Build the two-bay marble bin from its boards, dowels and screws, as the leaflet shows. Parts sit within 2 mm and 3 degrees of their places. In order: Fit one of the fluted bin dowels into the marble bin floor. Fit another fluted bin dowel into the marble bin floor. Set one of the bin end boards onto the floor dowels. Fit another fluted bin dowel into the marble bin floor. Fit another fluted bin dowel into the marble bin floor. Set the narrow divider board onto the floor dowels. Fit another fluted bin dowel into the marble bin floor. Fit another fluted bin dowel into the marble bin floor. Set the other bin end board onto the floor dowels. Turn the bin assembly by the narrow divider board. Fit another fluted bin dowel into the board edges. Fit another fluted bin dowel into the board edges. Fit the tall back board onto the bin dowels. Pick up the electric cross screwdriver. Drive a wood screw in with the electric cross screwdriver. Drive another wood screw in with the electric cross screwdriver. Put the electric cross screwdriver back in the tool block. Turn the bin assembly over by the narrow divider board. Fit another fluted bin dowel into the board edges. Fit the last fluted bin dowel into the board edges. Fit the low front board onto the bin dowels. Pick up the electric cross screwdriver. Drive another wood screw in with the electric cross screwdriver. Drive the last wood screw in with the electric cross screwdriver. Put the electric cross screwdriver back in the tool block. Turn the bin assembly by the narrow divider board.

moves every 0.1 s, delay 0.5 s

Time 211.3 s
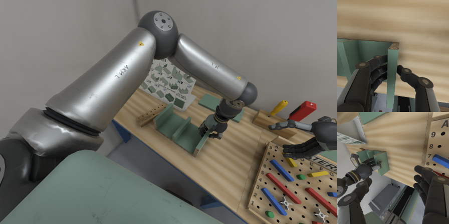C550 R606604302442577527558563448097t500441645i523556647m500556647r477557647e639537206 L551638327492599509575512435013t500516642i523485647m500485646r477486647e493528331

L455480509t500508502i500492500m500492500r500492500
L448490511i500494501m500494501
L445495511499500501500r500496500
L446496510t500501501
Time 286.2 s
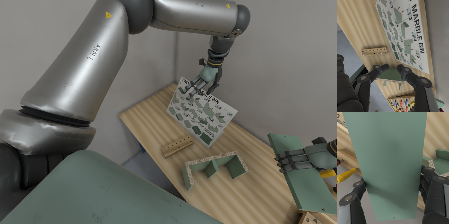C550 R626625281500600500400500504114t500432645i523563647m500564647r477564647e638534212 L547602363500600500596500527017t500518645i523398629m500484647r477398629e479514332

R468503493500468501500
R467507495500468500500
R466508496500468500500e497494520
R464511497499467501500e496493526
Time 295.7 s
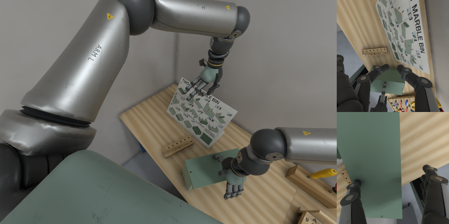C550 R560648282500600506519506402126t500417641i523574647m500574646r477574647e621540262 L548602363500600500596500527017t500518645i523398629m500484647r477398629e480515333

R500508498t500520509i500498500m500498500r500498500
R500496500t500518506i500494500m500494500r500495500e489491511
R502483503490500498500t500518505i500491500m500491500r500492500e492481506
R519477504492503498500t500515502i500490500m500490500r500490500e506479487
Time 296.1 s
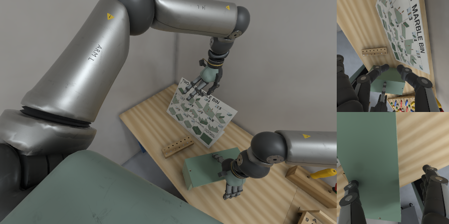C550 R560649282499600508519508402126t500413639i523574647m500574646r477574647e622542262 L548602363500600500596500527017t500518645i523398629m500484647r477398629e480515333

R539475500495506499500t500510500i500490500m500490500r500489500e522480463
R553482494497509499500t500508499i500490499m500489499r500489499
R558488492499511499500t500506499i500490499m500489499r500490499
R561492492499512500500t500506500i500490500m500489500r500490500
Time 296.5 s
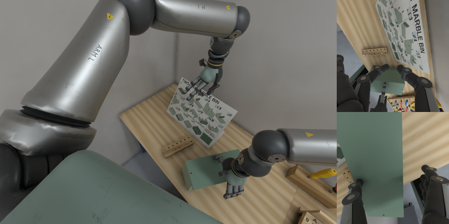C550 R560646281499600506519506402126t500425644i523570647m500570647r477570647e621540261 L548602363500600500596500527017t500518645i523398629m500484647r477398629e480515332

R559493493500513500500t500507500i500490500m500489500r500490500
R558492494500514499500t500508500i500489500m500488501r500488500e512503454
R557492494500514499500t500509500i500488500m500489500r500488500e508503459
R556492494500515499500t500510500i500495500m500495500r500495500e506504463
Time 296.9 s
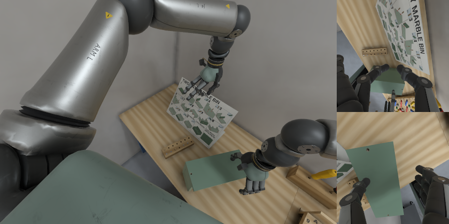C550 R581637280500600500506500400099t500439645i523556647m500555646r477555647e632532241 L547602363500600500596500527017t500518645i523398629m500484647r477398629e479514332

R557492493500516499500t500510500i500495500m500496500r500495500
R559491493500516499500t500510500i500497500
R558492493500516499500t500505500i500499500m500499500r500499500
R558492493500516499500t500508499i500494499m500494499r500494499
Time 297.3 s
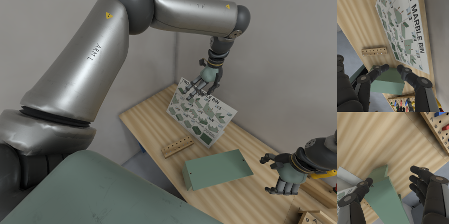C550 R606634277500600500486500401079t500446645i523544647m500542647r477543647e638534218 L547602363500600500596500527017t500518645i523398629m500484647r477398629e479514332

R558491494499515499500t500500499i500499500m500499500r500499500
R558491494499515499500t500502500i500499500e500498501
R558491494500515499500t500502500e500496506
R557492494500514498500e500496512
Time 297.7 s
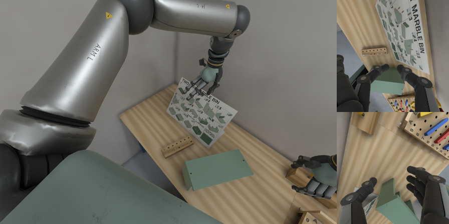C550 R629631274499600500466500406067t500455645i523540647m500539647r477539647e639537207 L547602363500600500596500527017t500518645i523398629m500484647r477398629e479514332

R558492493500513498500e499494517
R557492493500512499500
R557492494500511499500
R551498495500509499500
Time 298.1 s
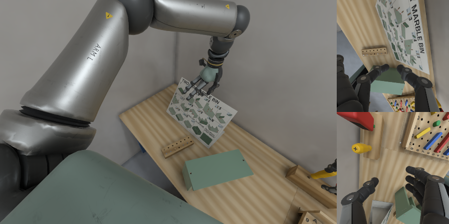C550 R658628270499600500443499418062t500458645i523538646m500537647r477537646e639538203 L547602363500600500596500527017t500518645i523398629m500484647r477398629e479514332

R543504496500507499500
R525510497500504499500
R508513498
R499509498
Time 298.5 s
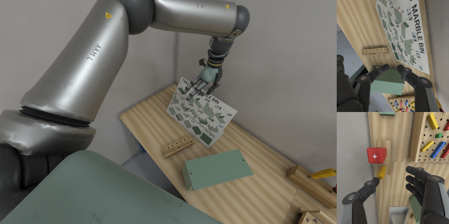C550 R683625267499600500429499430060t500460645i523538646m500538647r477537647e638536212 L547602363500600500596500527017t500518645i523398629m500484647r477398629e479514332

hold
hold
hold
hold
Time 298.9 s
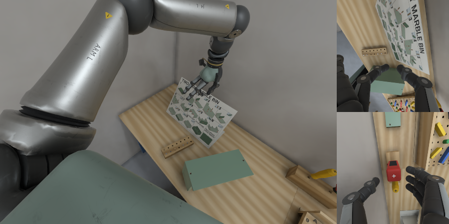C550 R696629265499600499424499435060t500460645i523538646m500538647r477537647e638539222 L547602363500600500596500527017t500518645i523398629m500484647r477398629e478514332

hold
R497498499
hold
R497498499
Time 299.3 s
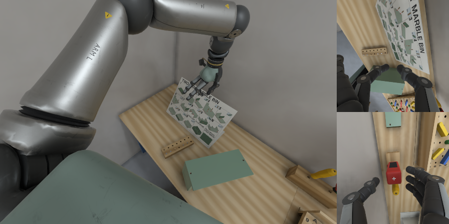C550 R696630266500600500424500435060t500460645i523538646m500538647r477537647e638540223 L547602363500600500596500527017t500518645i523398629m500484647r477398629e479514332

hold
hold
R497506500
R496513500
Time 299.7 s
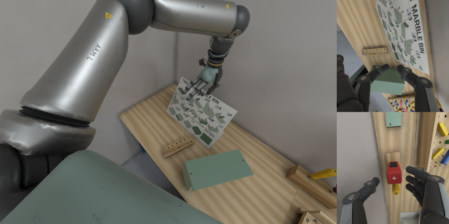C550 R696630266500600500424500435060t500460645i523538646m500538647r477537647e638540222 L547602363500600500596500527017t500518645i523398629m500484647r477398629e479514332

R495517500
R495518500
R495518500
R495519500
R495519500501500500500
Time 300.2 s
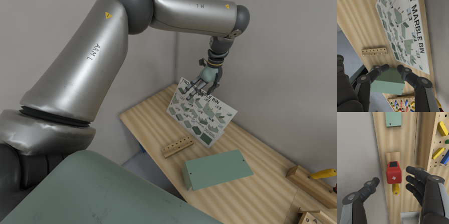C550 R696632266500600499424500435060t500460645i523538646m500538647r477537647e638541222 L547602363500600500596500527017t500518645i523398629m500484647r477398629e479514332

R496518500
R497516499
R498515499e499514508
R498514500e498516508
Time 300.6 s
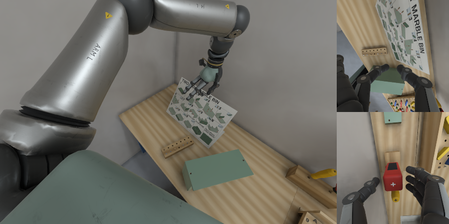C550 R694640266500600499424500435060t500460645i523538646m500538647r477537647e638545222 L547602363500600500596500527017t500518645i523398629m500484647r477398629e479514332

R498513499e498515507
R498511499
R498509499
R498507500
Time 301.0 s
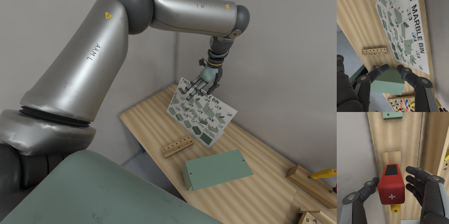C550 R694648267500600500424500435060t500460645i523538646m500538647r477537647e639550223 L547602363500600500596500527017t500518645i523398629m500484647r477398629e479514332

R498506499
R498503499
R498501499
hold
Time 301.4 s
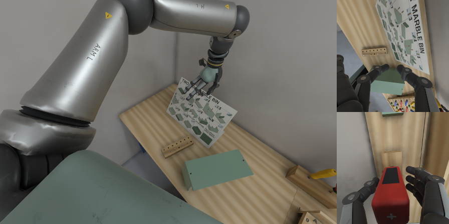C550 R694654266500600500424500435060t500460645i523538646m500538647r477537647e638554224 L547602363500600500596500527017t500518645i523398629m500484647r477398629e479514332

hold
hold
hold
hold
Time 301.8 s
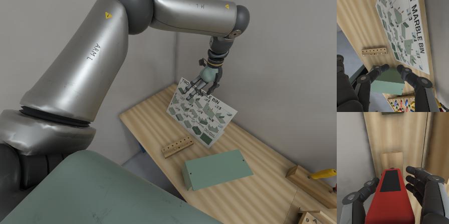C550 R694657267500600500424500435060t500460645i523538646m500538647r477537647e638555225 L547602363500600500596500527017t500518645i523398629m500484647r477398629e479514332

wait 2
R498498498500501500500t500504500i500497500m500497500r500497500 L485499502
Rt500505500i500495500m500495500r500495500 L469498505
R497498499t500505500 L455497508
R497498500500499500500t500505500i500495500m500495500r500495500 L447497510
Rt500505500i500495500m500495500r500495500 L444497511
Rt500505500i500495500m500495500r500495500 L445497511
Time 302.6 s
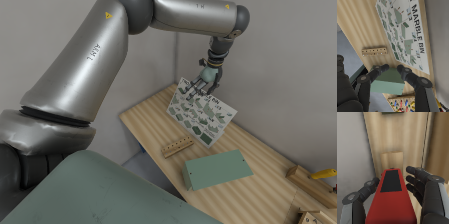C550 R694657267500600500424500435060t500460645i523538646m500538647r477537647e638555225 L547602363500600500596500527017t500518645i523398629m500484647r477398629e477514333

Rt500505500i500495500m500495500r500495500 L446497510
Rt500505500i500495500m500495500r500495500 L446497510
Rt500505500i500495500m500495500r500495500 L449498509e464498496
R497498499500500499500t500502500i500495500m500499500r500495500 L456498508
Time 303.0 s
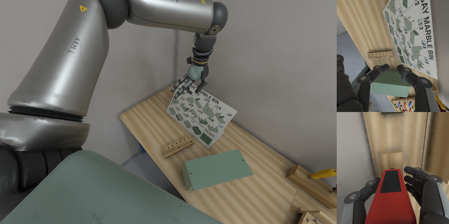C550 R694657266500600500424500435050t500465645i523533647m500532647r477532647e638555225 L527601368500600500596500527017t500518645i523398629m500484647r477398629e457512337

Rt500500499i500495500r500495500 L467498506
Ri500501500r500495500 L479499503
Rt500509498i500496499m500495499r500497499 L490499501500500500500
Rt500525492i500489497m500487497r500490497
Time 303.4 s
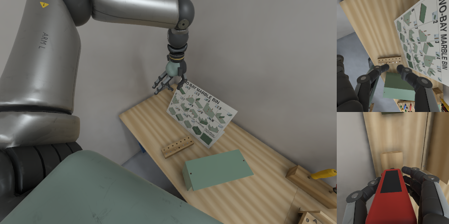C550 R694657266500600500424500435040t500470645i523527647m500528647r477527647e638556225 L505600373500600500596500527017t500518645i523398629m500484647r477398629e438511336

Rt500536485i500481494m500481494r500484494
R499497499t500529489i500485495m500484495r500486495
R499487499t500528489i500484495m500483495r500485495
R498476499t500530487i500482494m500481494r500484494
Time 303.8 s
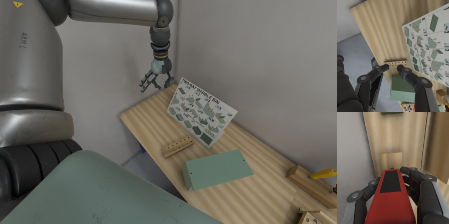C550 R694657266500600500424500435041t500469645i523525647m500527647r477523647e639555225 L493599376500600500596500527017t500518645i523398629m500484647r477398629e431511335

R498465500t500534484i500480493m500479493r500482493
R498459500t500537482i500478492m500477492r500480493 L497499499
R498460499t500537481
R498463499
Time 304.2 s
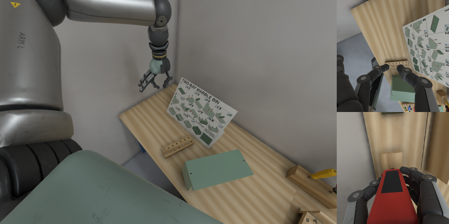C550 R694657266500600500424500435036t500473644i523524647m500526647r477523646e639554224 L492599376500600500596500527017t500518645i523398629m500484647r477398629e431511335

R496464500
R492462502
R480458504
R468454507e498475486
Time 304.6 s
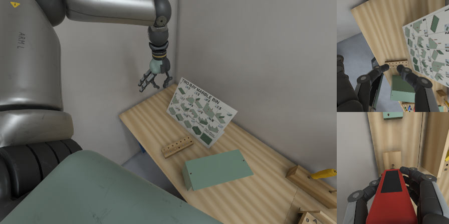C550 R694643266500600500424500435036t500473644i523524646m500526647r477523646e639547221 L492599376500600500596500527017t500518645i523398629m500484647r477398629e430511335

R457459510e496471486
R449469512e495473488
R444478514e496480493
R442485515e497487498 L499500500
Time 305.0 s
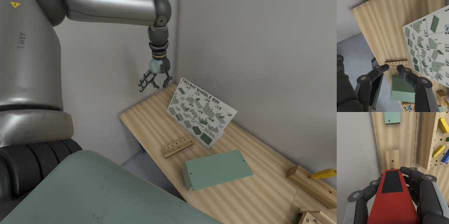C550 R693630267500600500424500435035t500473644i523524646m500526647r477523646e639542218 L492599376499600500596500527017t500518645i523398629m500484647r477398629e430511335

R442492515e497490502
R441495516
R441496516
R440497516e496490517
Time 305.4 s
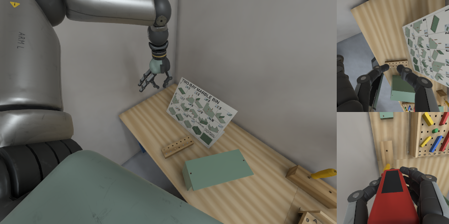C550 R673613273501600501424501435035t500473644i523524646m500526647r477523646e638530209 L492599376500600500596500527017t500518645i523398629m500484647r477398629e431511335

R441498516e493483521
R440499516500500500500e492484525
R440500516e492488529
R440499516e491490532
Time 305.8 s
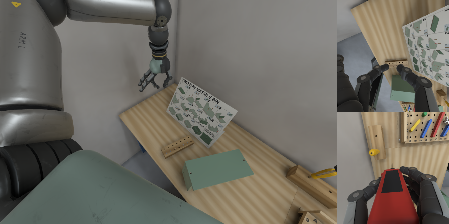C550 R649609280501600500424501435035t500473644i523524646m500526647r477523646e637526210 L492599376499600500596501527017t500518645i523398629m500484647r477398629e431511335

R441499516e489490535
R441499516e486490538
R441499515e483491540
R441499515e480492541
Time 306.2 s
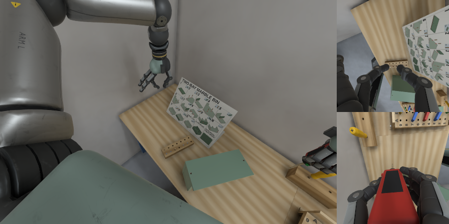C550 R624609287501600500424501435035t500473644i523524646m500526647r477523646e634520219 L493599376500600500596500527017t500518645i523398629m500484647r477398629e431511335

R441499515e477493542
R441498516e473494543
R441498516e470495543
R442499515e467497541
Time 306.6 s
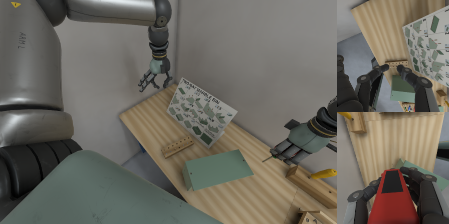C550 R599610295501600500424501435035t500473644i523524646m500526647r477523646e628516234 L493599376500600500596500527017t500518645i523398629m500484647r477398629e431511335

R442499515e464498539
R442499515t500536483m500476492r500479492e461500538
R443500515e459501535
R444502514e457503533
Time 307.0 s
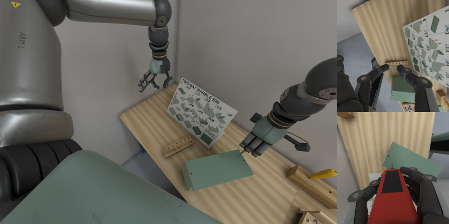C550 R577610301501600500424501435035t500473644i523524646m500526647r477523646e620513248 L493599376500600500596500527017t500518645i523398629m500484647r477398629e431511335

R443506514e454507532
R444510514e453510529
R447516513e453515526
R449522513e453519524
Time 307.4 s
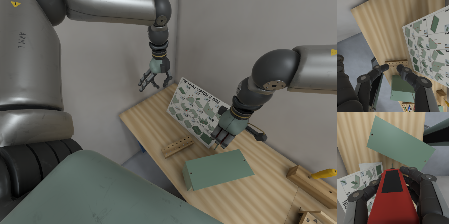C550 R549610310501600500424500435035t500473644i523524646m500526647r477523646e600512269 L493599376500600500596500527017t500518645i523398629m500484647r477398629e431511335

R455532511
R463539509
R476543505
R487542502
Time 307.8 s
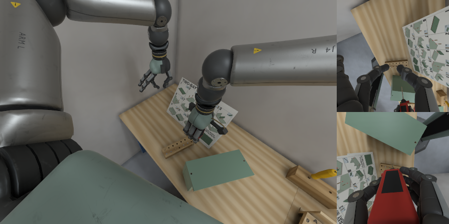C550 R528613316501600499424500435035t500473644i523524646m500526647r477523646e585514280 L493599376500600500596500527017t500518645i523398629m500484647r477398629e432511335

R496533500501500501500
R499521499
R501508498
R500501498
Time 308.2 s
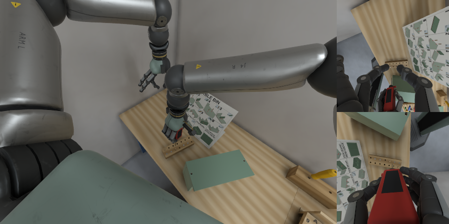C550 R507629323501600499424500435035t500473644i523524646m500526647r477523646e564528291 L493600376500600500596500527017t500518645i523398629m500484647r477398629e432511335

hold
hold
hold
hold
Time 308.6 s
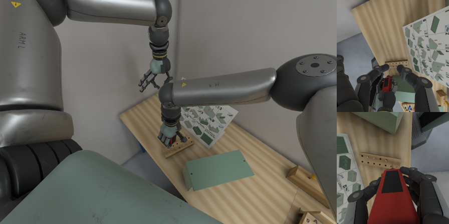C550 R504642323500600500424500435035t500473644i523524646m500526647r477523646e561536292 L493599376500600500596500527017t500518645i523398629m500484647r477398629e432511335

R502498498 L502499498
R504498498 L503499497
hold
hold
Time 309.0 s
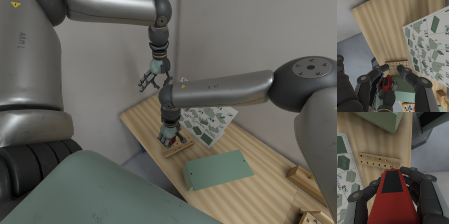C550 R504642323500600500424500435035t500473644i523524646m500526647r477523646e561536293 L493599376500600500596500527017t500518645i523398629m500484647r477398629e432511335

hold
R501502498
R501505498500500501500
R502506499499500501500
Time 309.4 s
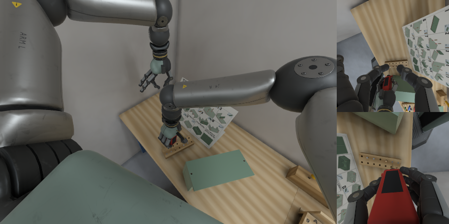C550 R505642323500600500424500435035t500473644i523524646m500526647r477523646e562536293 L494600375500600500596500527017t500518645i523398629m500484647r477398629e432511335

R503505499499500501500
R502505498
R501504498
R500502499
hold
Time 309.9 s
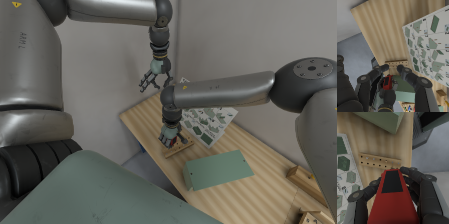C550 R505644323500600500424500435035t500473644i523524646m500526647r477523646e562537293 L494600376500600500596500527017t500518645i523398629m500484647r477398629e432511335

hold
R501499498
hold
hold
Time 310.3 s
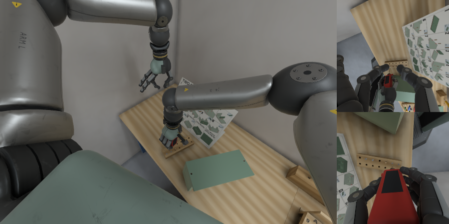C550 R505647323499600499424498435035t500473644i523524646m500526647r477523646e562539293 L493600375500600500596500527017t500518645i523398629m500484647r477398629e432511335

R500498499
R500499499
R500501499
R500502499
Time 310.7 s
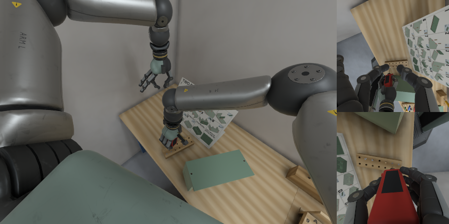C550 R506647323499600499424498435035t500473644i523524646m500526647r477523646e563539293 L494600375500600500596500527017t500518645i523398629m500484647r477398629e432511335

R500502499
R500502499
R500501499
R500501498
hold
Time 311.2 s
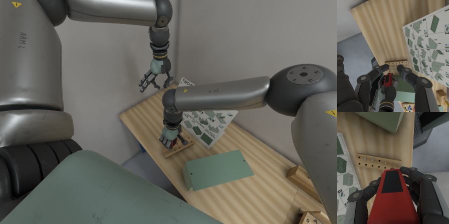C550 R505648324499600499424498435035t500473644i523524646m500526647r477523646e562540293 L494600376500600500596500527017t500518645i523398629m500484647r477398629e432511335

hold
R501500499
hold
hold
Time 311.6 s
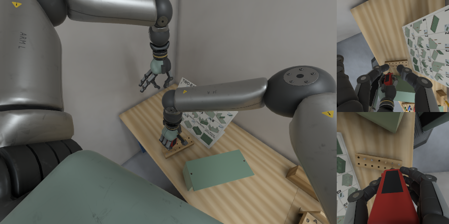C550 R505649324499600499424498435035t500473644i523524646m500526647r477523646e562541293 L494600376500600500596500527017t500518645i523398629m500484647r477398629e432511335

hold
hold
hold
R501497498
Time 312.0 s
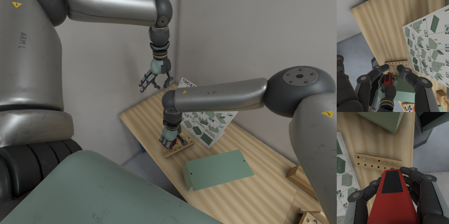C550 R505649324499600499424498435035t500473644i523524646m500526647r477523646e562541293 L494600376500600500596500527017t500518645i523398629m500484647r477398629e432511335

R501494498
R501487499
R501481499
R500479498
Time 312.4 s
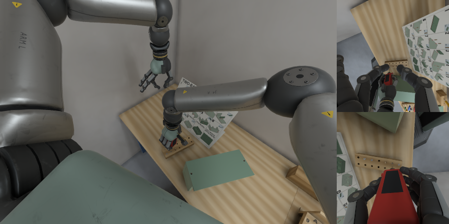C550 R505649324499600499424498435035t500473644i523524646m500526647r477523646e562541293 L494600376500600500596500527017t500518645i523398629m500484647r477398629e432511335

R500479498
R501480499
R501480498
R502475496
